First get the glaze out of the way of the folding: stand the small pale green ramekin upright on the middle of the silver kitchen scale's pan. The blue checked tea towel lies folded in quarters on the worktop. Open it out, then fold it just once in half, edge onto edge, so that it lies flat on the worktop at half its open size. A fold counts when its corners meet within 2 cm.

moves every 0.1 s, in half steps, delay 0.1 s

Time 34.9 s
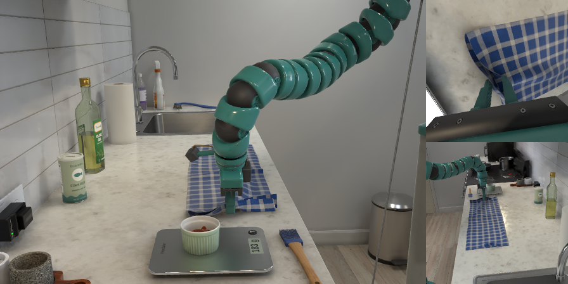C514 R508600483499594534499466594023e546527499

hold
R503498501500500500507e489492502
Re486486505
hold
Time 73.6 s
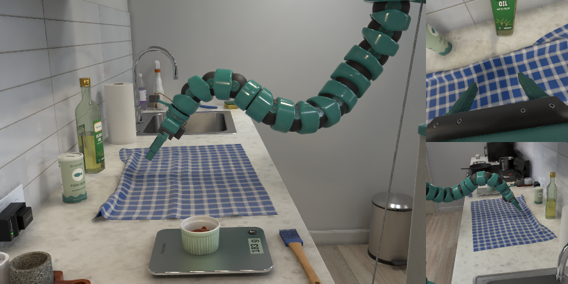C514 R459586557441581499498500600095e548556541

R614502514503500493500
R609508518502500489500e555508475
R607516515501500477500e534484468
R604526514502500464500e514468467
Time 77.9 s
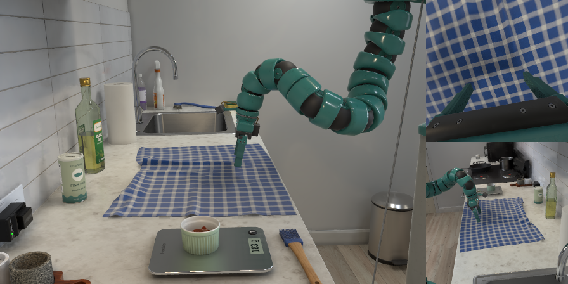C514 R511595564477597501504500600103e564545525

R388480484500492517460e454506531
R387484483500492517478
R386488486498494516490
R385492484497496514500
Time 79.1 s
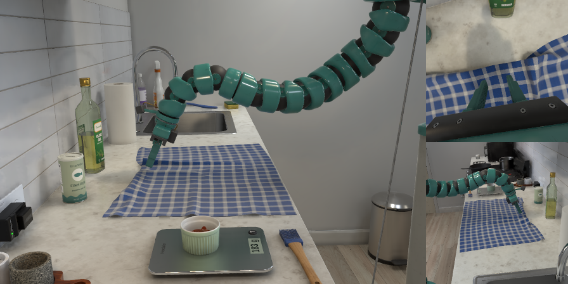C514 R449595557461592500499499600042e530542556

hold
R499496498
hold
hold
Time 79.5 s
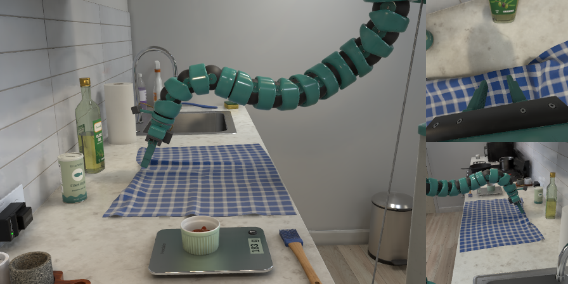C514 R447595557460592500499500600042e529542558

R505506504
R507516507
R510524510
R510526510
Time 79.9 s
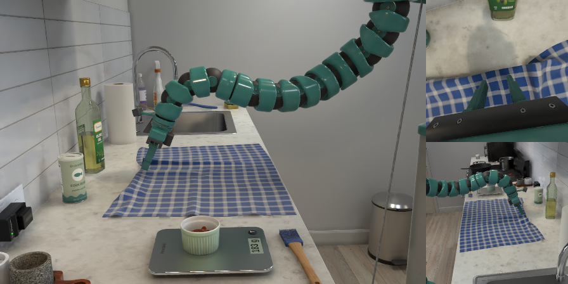C514 R448599558460592500499500600042e530544558

R509524506
R506518501
R504508499
R504504499500500500497
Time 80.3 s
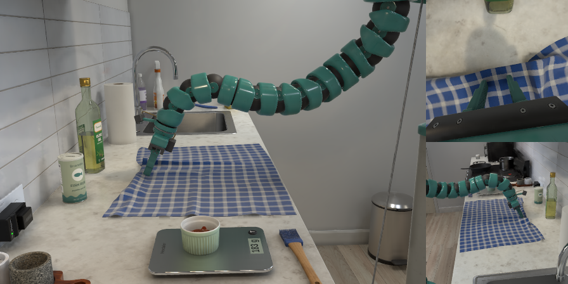C514 R449602559460591500499500600042e530547558

hold
hold
hold
hold
R503504498500500500490
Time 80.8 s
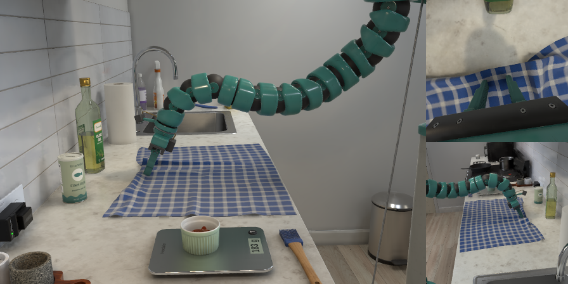C514 R449602559459591500499499600039e530547558

hold
R505502497497500499497
hold
hold
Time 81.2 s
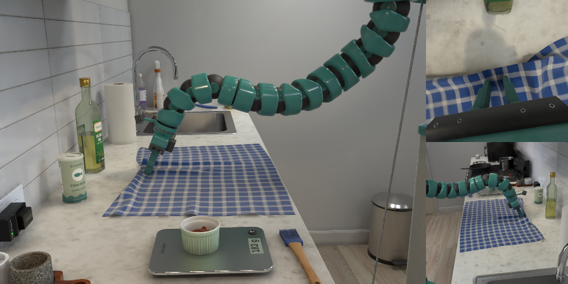C514 R449602559459591500499500600027e531547558

R505504497500498500500
R503504498500498500490
hold
R503502498499500498497
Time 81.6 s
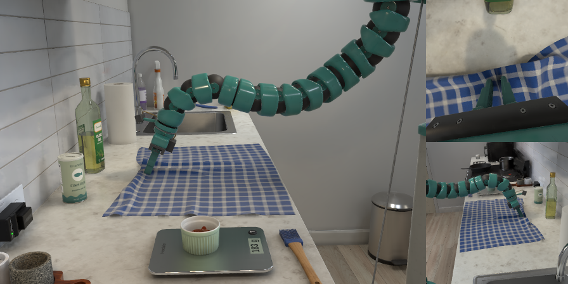C514 R449602559459591500498499600017e531547558

hold
hold
hold
R503504498498500501493
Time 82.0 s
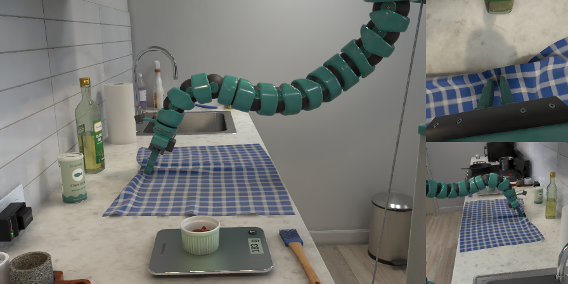C514 R449602559459591500498499600014e530547558

R503504498498500501493
R505504497500500500495
hold
hold
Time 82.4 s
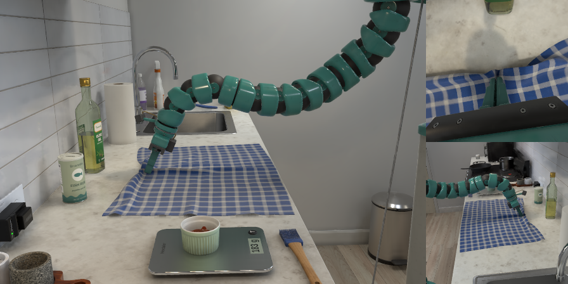C514 R449602559459591500498499600002e531547558

hold
hold
hold
hold
R503502498
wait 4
R503496498
R503486498
R499470498498500501500
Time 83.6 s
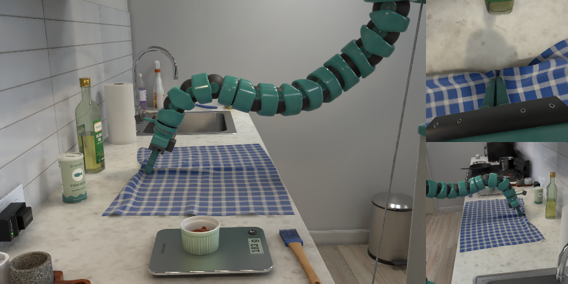C514 R448601559459591500498500600002e531547558

R490456500499500506500
R483452500501500512500
R480462499500500514500
R484476498500500514500
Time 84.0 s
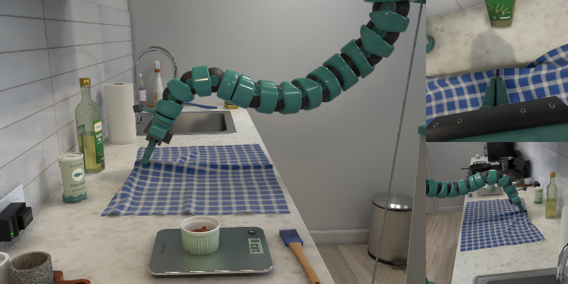C514 R445593559453588500499500600002e530544557

hold
hold
hold
hold
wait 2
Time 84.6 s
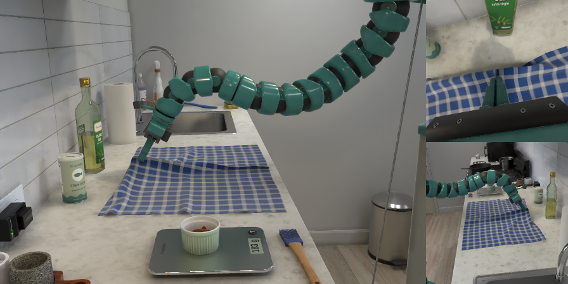C514 R444592559450587500498500600002e531545556

R507484500499500506500
R512470499499500513500
R519450499500500522500
R522438500501500526500
R523448501500502524500
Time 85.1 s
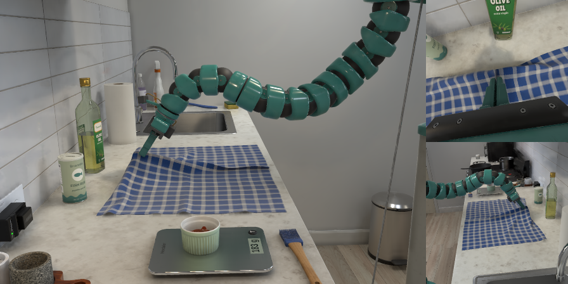C514 R446585558441581499498500600002e539548548

R516460502500502517500
R508480502
R503490501
R501496502501500502500
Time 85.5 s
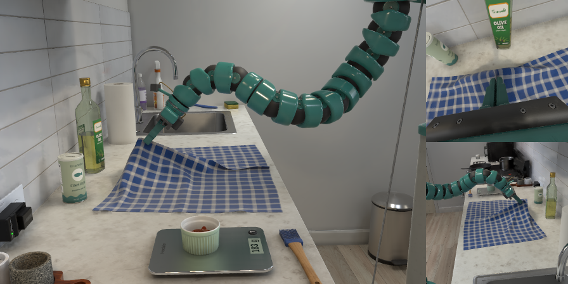C514 R449579559434575499499500600002e542549545

R503496501e503492501
Re501492502
hold
hold
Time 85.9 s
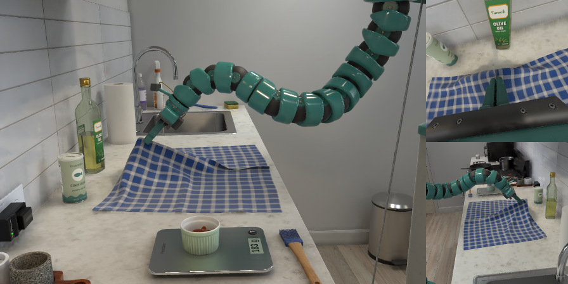C514 R449578559433574499499500600002e543548544

hold
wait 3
R496508501
R487520502
R481536501
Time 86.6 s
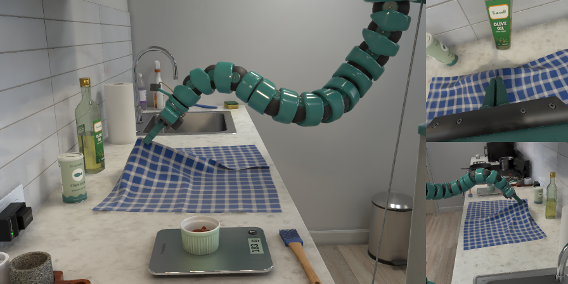C514 R448580559433574500499500600002e542549546

R481544501
R493546500
R510542500
R523536501499500496500
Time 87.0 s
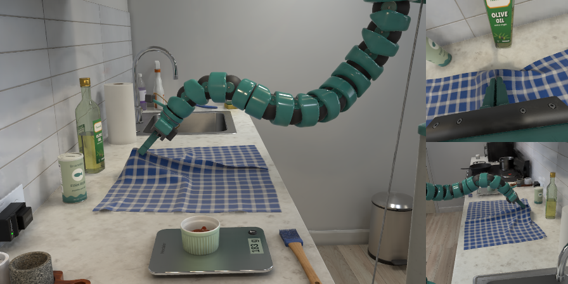C514 R444589559433574499499500600002e542554548

R527530501500500493500
R530528501500500490500
R532528500499500488500
R530524499500500490500
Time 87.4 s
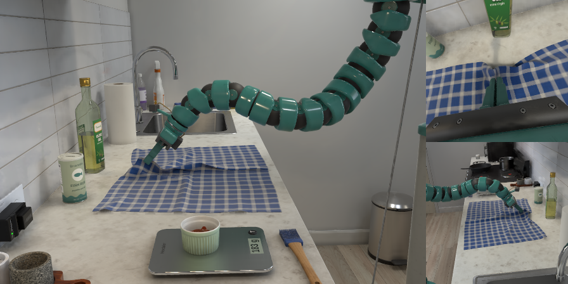C514 R449596559437578499499500600002e544556547

R525518498502500492500
R514510500
hold
hold
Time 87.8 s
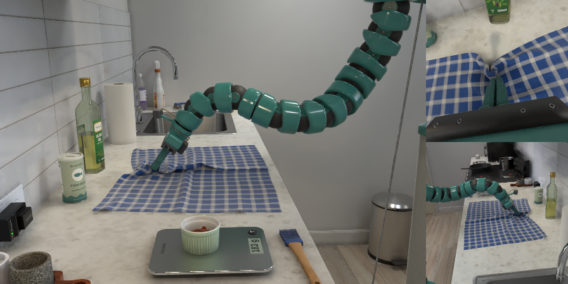C514 R453600559441581500499499600002e545557547

hold
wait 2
R504502499
R504508499500500500510
R503512501500500500508
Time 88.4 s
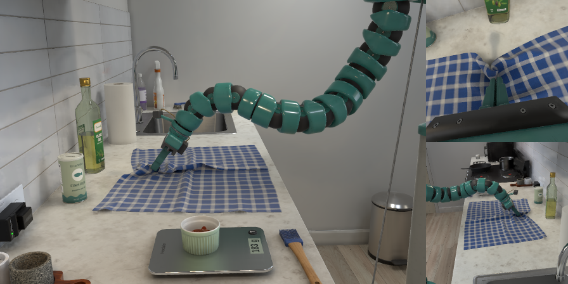C514 R453600559441581500499500600002e545558547

R501508502500500500523
R503506501
hold
hold
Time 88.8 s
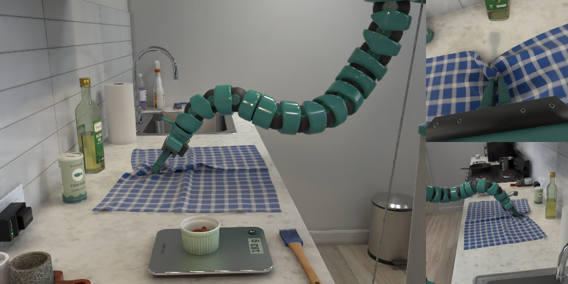C514 R453602559441581500499500600010e545559547

hold
hold
R502504496500500500515
hold
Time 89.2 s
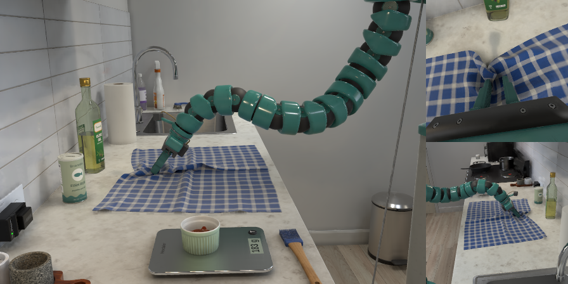C514 R453602560441581500499500600035e545559547

R503504498500498500511
hold
hold
hold
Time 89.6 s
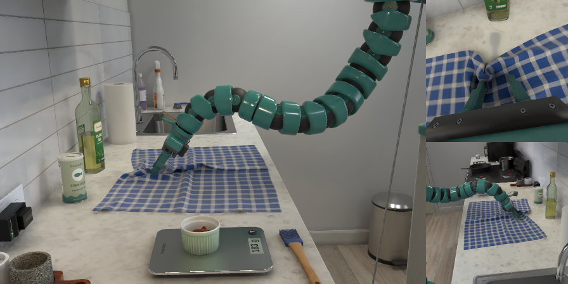C514 R453602559440580499499500600050e545559547

R502502496
R502490496
R501476497
R497456499502500499500
R492446498501500497492
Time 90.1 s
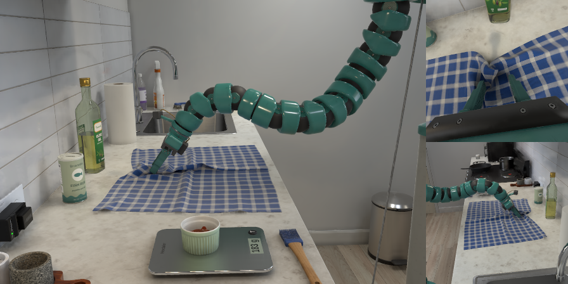C514 R453598559441581499498500600051e544556547

R472458495500500493500
R453476491499500488500
R451490495500500486500
R463496499499500488500
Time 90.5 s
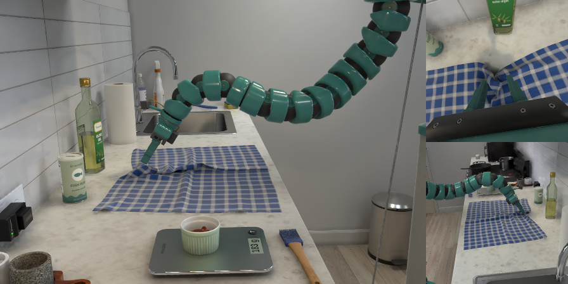C514 R444592558447585500499500600043e533547554

R478498500500500493500e464464539
R492496498e482478524
hold
R504498502498500501497
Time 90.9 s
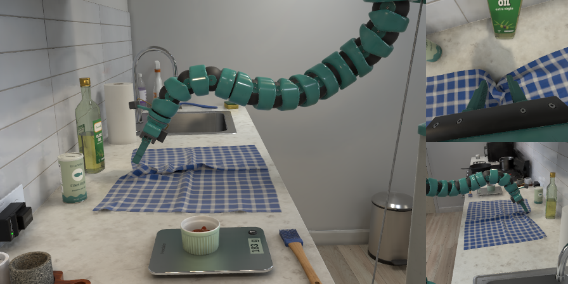C514 R441592558450587500499500600043e529542558

hold
R503498501
hold
hold
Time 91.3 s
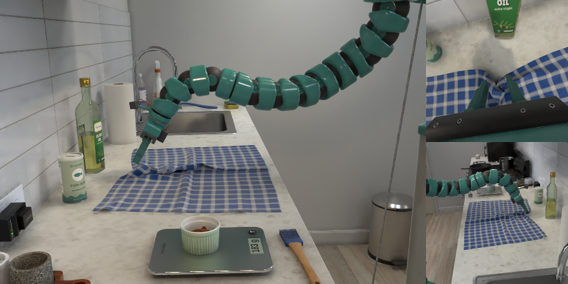C514 R441592558450587499499500600040e529542559

hold
hold
hold
R503496498
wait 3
R505496487500500500507
R511496470502500499525
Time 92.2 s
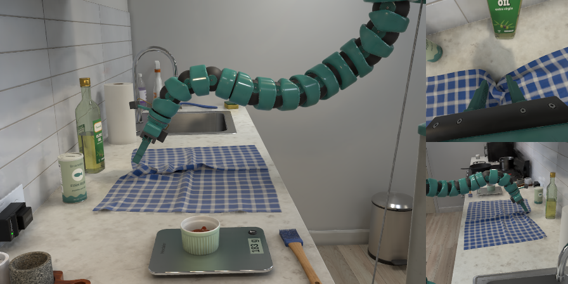C514 R441592557450587499499500600040e529542558

R519494443501500497500
R524490421501500497535
R527490402501500497500
R532494394501500497512
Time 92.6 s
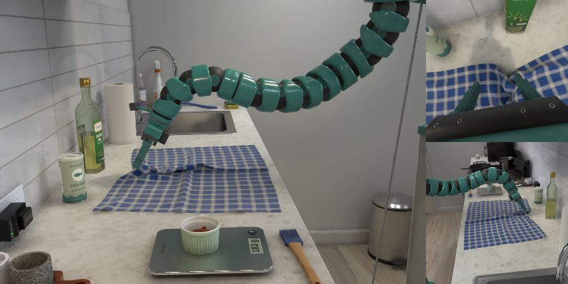C514 R444591544452588500499500600087e531542546

R533502393500500493500
R536510393500500490509e500482450
R536516396499500488500
R535520399499500488504
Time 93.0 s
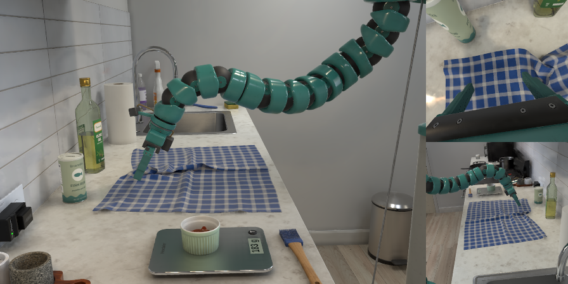C514 R450593522456590500499500600106e533539534

R530524417500500490500
R523524441500500493500
R515528468
R509528484
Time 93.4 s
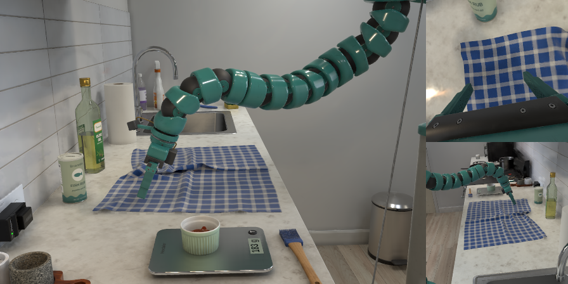C514 R455598506462593500499500600110e531538528

R505524489500498500500
R503514486500496500500
R504506478500494500500
R506502469500492500500
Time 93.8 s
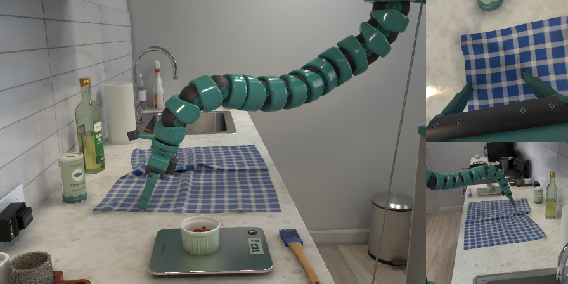C514 R455602503462593499497500600110e530539527

R505502465500490500500
R504502471500492500500
R505502482
R504502492
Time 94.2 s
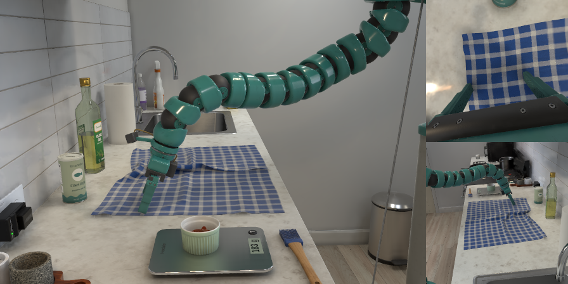C514 R455602498462593497492500600110e529537526

hold
hold
R503490498
R503476501e493482504
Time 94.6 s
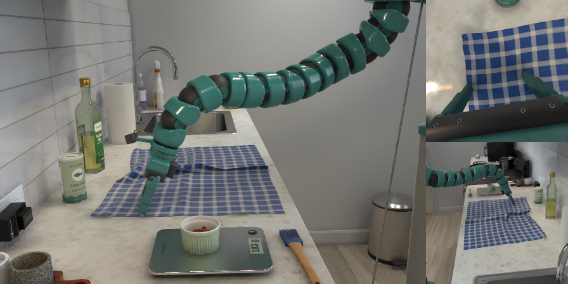C514 R456602497463593497492500600110e529537525

R501458519
R502452545501500502500
R500462578501502504500
R494470598499504506500
